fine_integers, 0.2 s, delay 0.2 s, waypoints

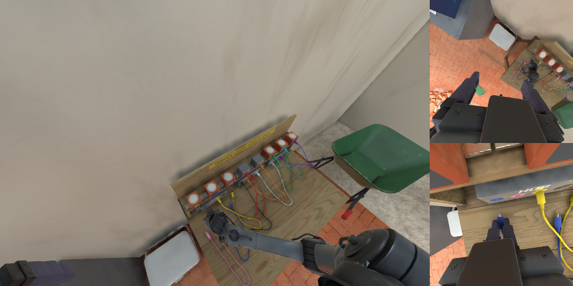R 378 -125 55, 40 -2 -92, -5 -100 1, 13. L 321 210 653, 0 0 -100, 38 -92 0, 94. Base. Camera 221 -44 955, 50 -36 -79, -58 -81 0
37766,-12548,5479,30613,-688,6313,1250,32120,21025,65256,30781,6113,65,9400,0,0,0

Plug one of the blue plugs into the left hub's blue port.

38766,-12527,5479,30611,-691,6307,0,32120,21023,65256,30824,5909,-26,9400,-28,1,-4
